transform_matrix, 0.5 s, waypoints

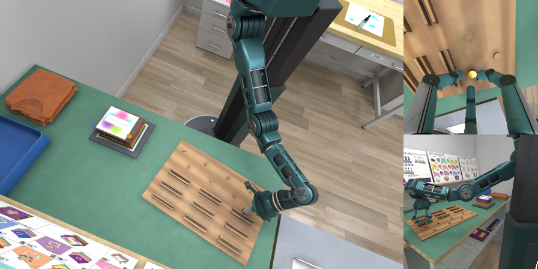R 104 556 54, 0 -1 -100, -100 -1 0, 31, tips 0 -25 152, 20 12 153, -20 12 152. Base. Camera 450 560 863, -25 -39 -89, -96 25 15
matrix: 0.005 -1.000 0.002 0.104 -1.000 -0.005 -0.005 0.556 0.005 -0.002 -1.000 0.054; gripper: 0.031; thumb: 0.000 -0.025 0.152; index: 0.020 0.012 0.153; middle: -0.020 0.012 0.152
base: 0.000 0.000 0.000

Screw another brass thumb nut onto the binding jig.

matrix: 0.011 -1.000 -0.003 0.101 -1.000 -0.011 0.002 0.557 -0.002 0.003 -1.000 0.045; gripper: 0.032; index: 0.020 0.012 0.152
